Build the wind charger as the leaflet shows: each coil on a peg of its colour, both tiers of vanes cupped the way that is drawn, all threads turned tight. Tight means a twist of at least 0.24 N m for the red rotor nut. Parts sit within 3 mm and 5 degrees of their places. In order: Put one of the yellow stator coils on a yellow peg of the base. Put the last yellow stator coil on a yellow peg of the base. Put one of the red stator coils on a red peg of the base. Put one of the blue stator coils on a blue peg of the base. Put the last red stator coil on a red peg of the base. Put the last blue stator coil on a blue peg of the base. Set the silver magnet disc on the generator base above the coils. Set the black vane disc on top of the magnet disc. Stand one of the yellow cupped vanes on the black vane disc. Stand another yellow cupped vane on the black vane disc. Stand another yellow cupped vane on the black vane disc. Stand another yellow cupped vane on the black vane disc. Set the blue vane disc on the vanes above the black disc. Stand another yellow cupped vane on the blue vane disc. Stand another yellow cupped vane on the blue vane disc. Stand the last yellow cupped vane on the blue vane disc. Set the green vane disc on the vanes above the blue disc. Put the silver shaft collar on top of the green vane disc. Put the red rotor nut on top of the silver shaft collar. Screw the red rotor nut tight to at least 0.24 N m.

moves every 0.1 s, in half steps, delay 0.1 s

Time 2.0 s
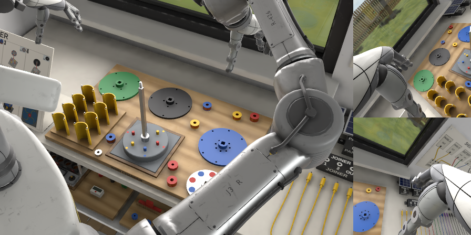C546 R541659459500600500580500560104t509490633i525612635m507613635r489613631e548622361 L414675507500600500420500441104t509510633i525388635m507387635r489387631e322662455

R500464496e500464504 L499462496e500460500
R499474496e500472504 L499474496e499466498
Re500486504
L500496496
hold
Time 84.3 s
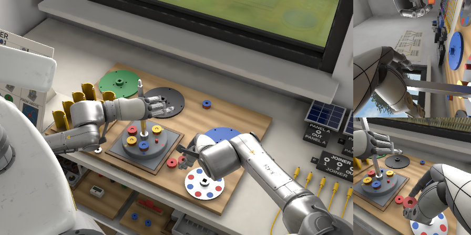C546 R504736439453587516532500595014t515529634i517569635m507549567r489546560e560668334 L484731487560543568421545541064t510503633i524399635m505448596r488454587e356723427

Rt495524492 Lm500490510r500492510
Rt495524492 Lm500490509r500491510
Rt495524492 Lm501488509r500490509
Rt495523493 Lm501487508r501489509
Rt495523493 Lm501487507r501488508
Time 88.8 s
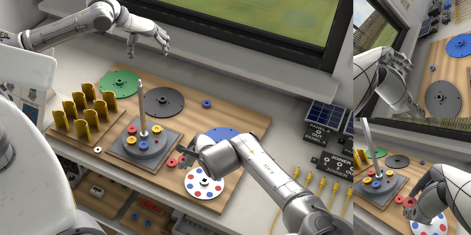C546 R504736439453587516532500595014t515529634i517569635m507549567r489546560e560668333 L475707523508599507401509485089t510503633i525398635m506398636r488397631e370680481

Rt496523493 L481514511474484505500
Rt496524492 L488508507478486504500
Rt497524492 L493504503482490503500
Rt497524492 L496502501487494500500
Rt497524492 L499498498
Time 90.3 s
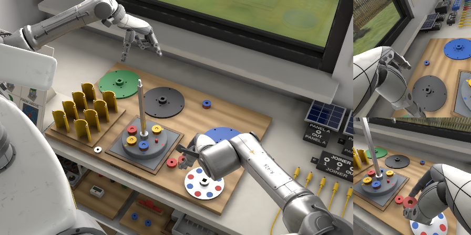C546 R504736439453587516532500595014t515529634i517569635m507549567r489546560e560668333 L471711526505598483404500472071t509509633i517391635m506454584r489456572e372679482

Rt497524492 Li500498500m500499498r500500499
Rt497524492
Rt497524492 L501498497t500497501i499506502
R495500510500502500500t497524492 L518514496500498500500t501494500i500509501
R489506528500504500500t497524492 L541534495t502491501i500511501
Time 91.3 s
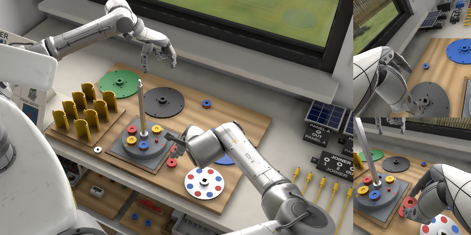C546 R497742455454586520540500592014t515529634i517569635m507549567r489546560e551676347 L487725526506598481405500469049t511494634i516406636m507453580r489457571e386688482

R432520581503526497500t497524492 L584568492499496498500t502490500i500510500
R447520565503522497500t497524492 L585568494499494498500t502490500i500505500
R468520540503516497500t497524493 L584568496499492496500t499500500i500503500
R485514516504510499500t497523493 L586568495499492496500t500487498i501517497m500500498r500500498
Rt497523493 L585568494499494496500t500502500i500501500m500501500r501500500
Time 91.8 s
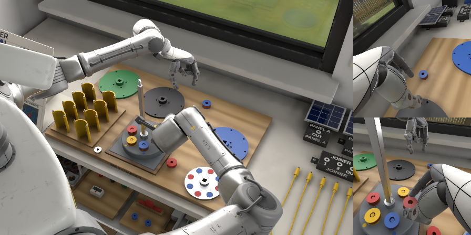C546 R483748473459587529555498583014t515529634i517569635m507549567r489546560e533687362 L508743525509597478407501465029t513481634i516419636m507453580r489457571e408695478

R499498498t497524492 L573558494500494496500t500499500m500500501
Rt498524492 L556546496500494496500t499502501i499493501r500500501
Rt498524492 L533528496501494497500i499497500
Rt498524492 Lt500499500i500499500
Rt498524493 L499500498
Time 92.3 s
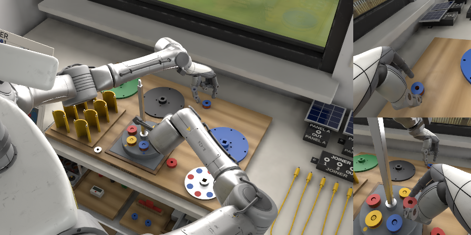C546 R483749474460586531557497582014t515529634i517569635m507549567r489546560e532688363 L525757525512596477408502460026t514479634i516421636m507453581r489457571e427697473

Rt498523493
Rt498523493
Rt498524492
Rt498524492
R499496496t498524492
Rt498524493 L498496494
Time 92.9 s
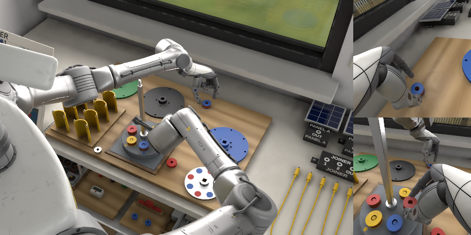C546 R483749474460586531557497582014t515529634i517569635m507549567r489546560e532688363 L526757525513597477409503459026t514479634i517420636m507453581r489457571e427697473

Rt498523493
Rt498523493
Rt498524492
Rt498524492
Rt498524492 L499500496t500497500i499503500
R499500496t498524492 L500510496t501495500i500505500
R500504496t498524493 L500520496500502500500i500506500
R500506496t498523493 L500522496t501496500i500506500
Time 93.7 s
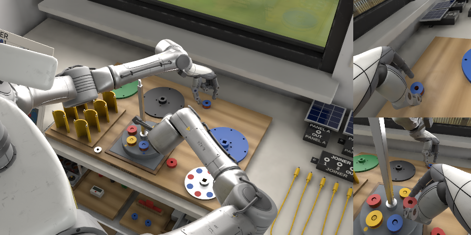C546 R483749474460586531557497582014t515529634i517569635m507549567r489546560e532688363 L525758525513597477409503459023t514476634i516422636m507453581r489457571e428697472

R501506497499500498500t498523493 L499516498t501496500i500506500
R499508498t498524492 L499506498i500506500
R499512496t498524492 L499500496t500499500i500506500
R499514496t498524492 Lt500497499i500504499
R499512496t498524492 Lt501488497i502512496m500500497r500500498
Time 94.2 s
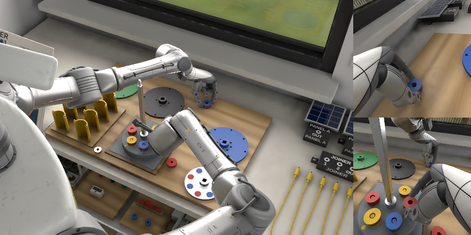C546 R483751474461587530557497582014t515529634i517569635m507549567r489546560e531689363 L526762525513597477408503460016t515473634i516429636m507453581r489457571e430697472

R499508498t498524493 Lt502480495i503520493r500500497
R499504496t498523493 Lt502477493i503522492m500500496r500500497
R499500496t498523493 Lt502477493m500500497r500500497
Rt498523493 Lt502477493i504522492m500500497r500500497
Rt498523493 L499496496t502478493m500500497r500500497
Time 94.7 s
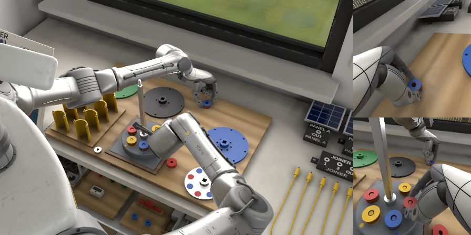C546 R483754474461587530557497582014t515529634i517569635m507549567r489546560e530690363 L526762525513597477408503460013t515471634i516431635m507453577r489456568e430698472

Rt498523493 Lt502478493m500500497r500499497
Rt499514496i502487496 L499492496t502478493m500500497r500499497
Rt500502500i500498500 L499482496t502478493m500500497r500499497
R499496498t500499500i500501500 L490470497500498500500t502478493m500500497r500499497
L471456498500494500500t502478493m500500497
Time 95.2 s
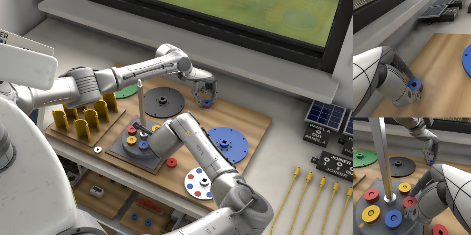C546 R483754474461587530557497582015t515529634i518571636m507549567r489546560e530690363 L526761525513597477408503460013t515471634i518430635m507452572r489455563e429698472

Rt500499500 L446448499500490500500t502478493m500500497r500499498
Ri500501500 L421446495500486500500t502478493m500499498r500499499
Rt499496500i500504500 L403450492500482500500t502478493
Rt499493500i500509500m500499505r500498504 L393458487498478501500t502478493m500499499
R500492496t499494500i499507500m500499506r500499506 L391464483498476501500t502478493
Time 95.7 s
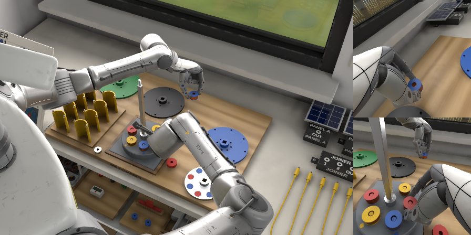C546 R483753474461587530557497582019t515526634i517573636m507549567r489546560e530690363 L511750525515597479413503451014t515471634i518430635m507452568r489454560e408701474

R504480492t500498500m500500506r500499506 L393468478497476499500t502478493
R513474482m500500507r500499506 L393470470500476500500t502478493
R533484464497498499500m500500506r500499505 L394470463500474500500t502478493
R555500443497496499500m500499505r500499504e548492452 L401472452498472501500t502478493
R571508428497494497500m500500502e558490438 L410476438498472501500t502478493
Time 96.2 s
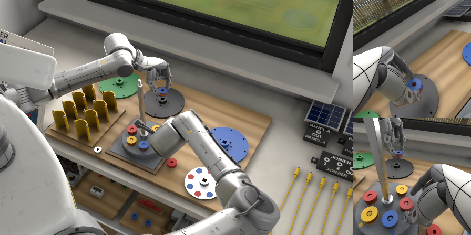C546 R486750471461587530557497582026t514522634i516580636m507548577r489544569e535688360 L484742519519597483426503433014t515471634i518430635m507451568r489454560e379706467

R579508421497492497500m500500501r500500501e560482433 L428480422498470501500t502478493
R581506420495490498500m500500501e561470434 L455486410498470501500t502478493
R582508422495492498500 L484500406498470501500t502478493
R583512424495492498500 L508524414499470503500t503478493
R578512428497492497500 L518544434499472503500t503478493
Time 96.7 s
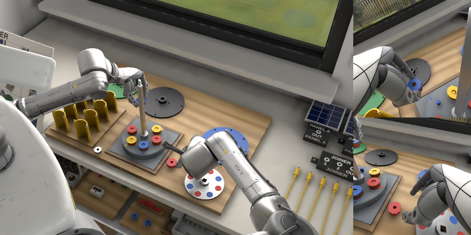C546 R505752452462589525551498586026t514522634i516580636m507547580r489544571e550684342 L469738500524596488446503416014t515471634i518430635m507451568r489454560e364715451

R565512439497494497500 L515556460500478500500t503478493
R543510456497496497500 L507552480500486500500t503478493
R519504478497496499500 L502530493t503478493
R505500492 Lt503478493
Lt503478493
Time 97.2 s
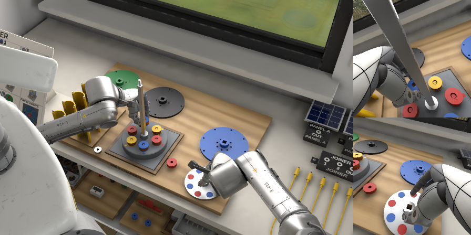C546 R520755439463591521547499588026t514522634i516580636m507547580r489544571e557677332 L472749491525597492461503408014t515471634i518430635m507451568r489454560e370725439

hold
hold
R497510499t500501500i500497500 L500498496
R497520499t501505500i500494500 L499502498
R497526499i500494500
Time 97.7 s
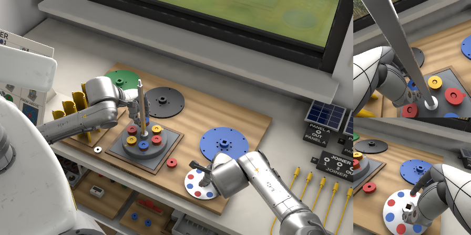C546 R520756439463591520547500588025t514522634i516580636m507547580r489544571e557677332 L472749491525597492461503408014t515471634i518430635m507451568r489454560e370725439

R499522498500502500500t501505500i500493500 L499504498
Rt501504500i500493500 L499508498
Rt501504500i500493500 L499512498
R499500498t501504500i500498499 L499512498
Rt500504499i500493498 L501512497
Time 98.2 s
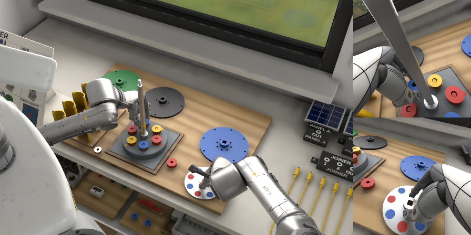C546 R520760439463591520547500588015t515528634i516571636m507547580r489544571e556679333 L472751491525597492460503408014t515471634i518430635m507451568r489454560e370725438

Rt501513496i502485495m500500497r500500498 L499508498
Rt502521493i504477492r500500497 L499506498
Rt502522493i504476491m500500496r500500497
Rt502522494m500500497r500500497
Rt501521494m500500497r500500497
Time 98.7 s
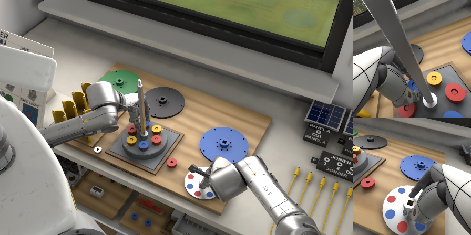C546 R520761439463591520548500588013t515529634i517569635m507547577r489544568e556680333 L472754491525597492460503408014t515471634i518430635m507451568r489454560e370726437

Rt502521494i504477492m500500497r500500497
R499496496t502522494m500500497r500501497 Lt503483496i502517495
R499488496t502522494m500500497r500501497 Lt501494499i500506499
R499474496t502522494m500500497r500501497 L499496496t500501500i500499500
R497444499t502522493m500500497r500501497
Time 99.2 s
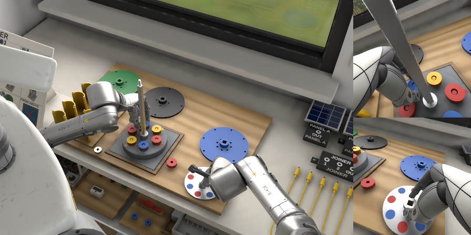C546 R519760439463591520548500588013t515529634i517569635m507548573r489545564e556679332 L472754491525597492461503408015t515471634i518430636m507451568r489454560e370726437

R496418501t502523493m500500497 Lt500501500
R493394505t502523493m500501497r500501498 Li500499500
R486382509t502523493r500501499 Lt499502500i500498500
R480382514t502523493 L499496498t499505500i500494500m500501504r500501503
R474384521t502523493 L499494498t499504500i499495500m500502507r500502506
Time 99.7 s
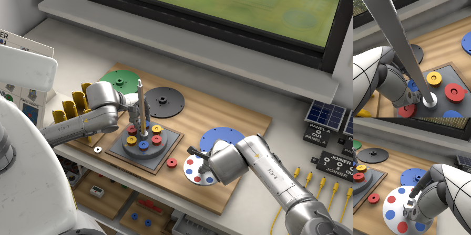C546 R518740440463591520548500588014t515529634i517569635m507548568r489546560e560668332 L472753491525597492461503408018t515473634i517427636m507451568r489454560e369726437

R466388528t502523493 L498482501t500502500m500502508r500503507
R459392533t502523493 L494468507m500501508r500502507
R453398539t502523493 L480462527501504502500r500501505
R450402542t502523493 L466466547499508503500
R445406546t502523493 L454464566499510503500m500499502
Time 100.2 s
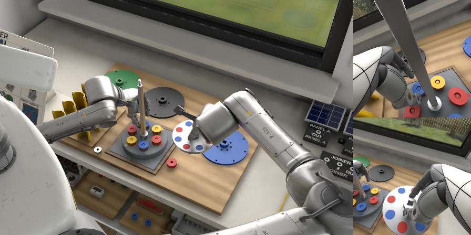C546 R510713448463591520548500588014t515529634i517569635m507549568r489546560e561653342 L470749494524597492460503408023t514477634i517422636m507454578r489457569e368724440

R440408546500502500500t502523493 L449462575501510504500r500500501
R437412547t502523493 L449458579501512504500
R435416548t502523493 L450456578501514504500
R428430553t502523493 L449460581501514504500
R422448559t502523493 L446470582502514506500
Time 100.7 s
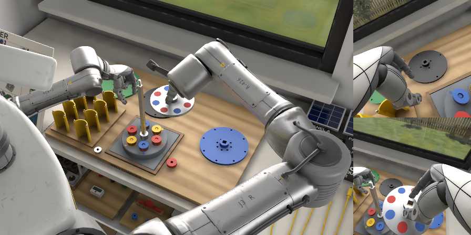C546 R494691461463591520548500588014t515529634i517569635m507549568r489546560e553640359 L458740513520597489450501413023t514477634i517422636m507453580r489457571e359710453

R416474566500502500500t501523493 L443480581504516505500
R418494567t501523493 L442488578504516505500
R438512551t501523493 L449496564503514503500
R462522529503502501500t501523493 L461498549501510504500
R486516509t501523493 L479498523
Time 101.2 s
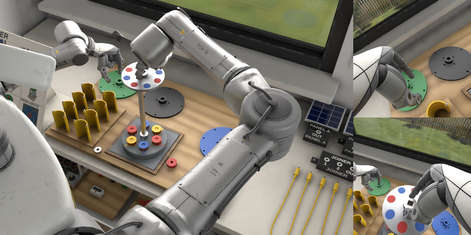C546 R474686478463591519549501587014t515529634i517569635m507549568r489546560e537636377 L444736534515598489439500421023t514477634i517422636m507453580r489457571e352695463

Rt501523493 L495496504503502501500
Rt501523493
Rt501523493 L499498496
Rt501523493
Rt501523493
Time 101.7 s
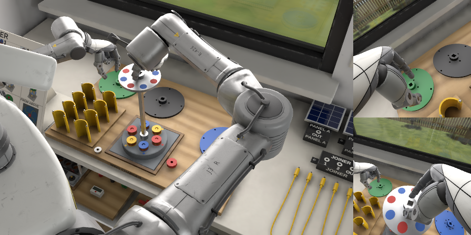C546 R473689479463591521550500587014t515529634i517569635m507549568r489546560e535638379 L441736537513599489437500423023t514477634i517422636m507453580r489457571e351693464

R499496496t501523493 L499498498
R499496496t501523493 L499498498
Rt501523493
Rt501523493
Rt501523493
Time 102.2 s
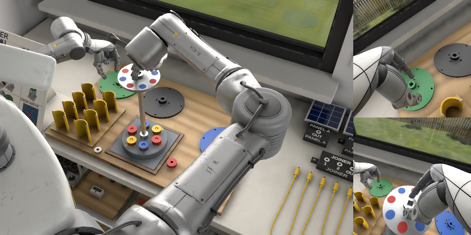C546 R472689480463591521550501587014t515529634i517569635m507549568r489546560e535638379 L441736537513599489437500422023t514477634i517422636m507453580r489457571e352693464

Rt501523493
R500496496t501523493
R500498496497500499500t501523493
R500502496497500497500t501523493
R499504498497500497500t501523493
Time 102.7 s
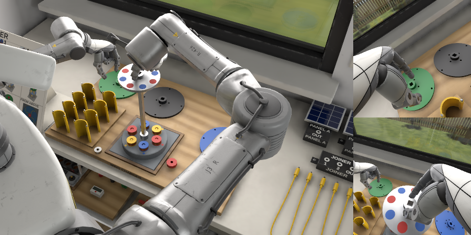C546 R473689480463591520550501587014t515529634i517569635m507549568r489546560e534638379 L441736537513599489437500422023t514477634i517422636m507453580r489457571e352693464

R499510498497500499500t501523493
R499518496t501523493
R498522494t501523493
R500520496t501523493
R500520496t501523493
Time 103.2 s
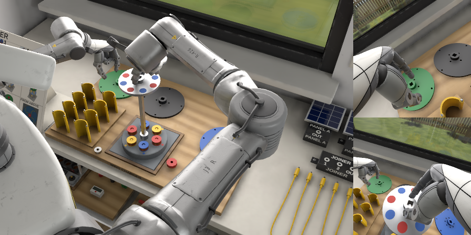C546 R472694480464592518550502587014t515529634i517569635m507549568r489546560e533640380 L441736537513599489437500422023t514477634i517422636m507453580r489457571e352693464

R500526496t501523493
R499542496t501523493
R499566496t501523493
R500586496t501523493
R500592496t501523493e485564501
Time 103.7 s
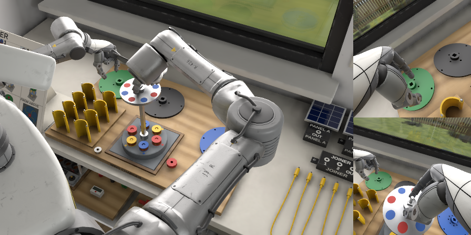C546 R472704480464592518549502587014t515529634i517569635m507549568r489546560e533646380 L441736537513599489437500422023t514477634i517422636m507453580r489457571e352693464

R499592496t501523493e483566500
R499592496t501523493
R499594496t501523493i504478493
R499590498t501523493
R500584496t501523492i503478492
